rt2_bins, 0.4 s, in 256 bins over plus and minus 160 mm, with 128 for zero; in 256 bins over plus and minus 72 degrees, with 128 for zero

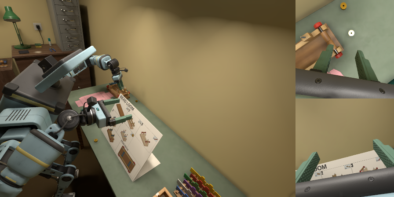R 505 -313 383, 94 35 -7, 34 -94 -3, 110. L 549 283 153, 32 -9 -94, -30 -95 -1, 46. Base. Camera 459 -808 770, 25 80 -55, 97 -23 11

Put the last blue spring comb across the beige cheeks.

0 128 128 128 128 128 128 0 156 54 116 123 127 84 149 128 128 128
